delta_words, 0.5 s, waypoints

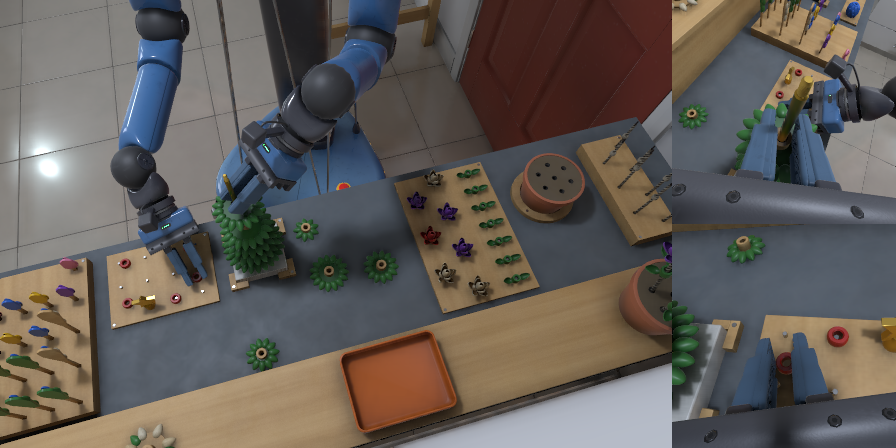R -282 858 312, 41 60 -69, -86 0 -51, 19. L -170 661 363, -67 60 -43, -54 0 84, 18. Base. Camera 883, -2 90 44, 100 2 0

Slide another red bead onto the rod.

R right 0 close 19 L right 1 down 40 tipaway 0 open 10 B500500500
